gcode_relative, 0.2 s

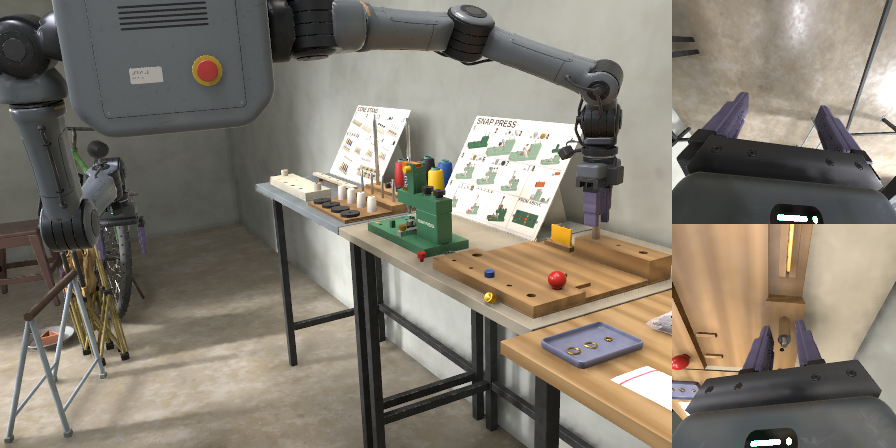R 18 -826 896, 0 1 -100, 48 -88 -1, 32. L 469 221 821, 0 0 -100, 0 100 0, 94. Base. Camera -1126 -71 1268, 95 -16 -26, -19 -98 -7

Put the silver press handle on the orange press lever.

T1 G91 G1 X0.0 Y-0.7 Z-7.1
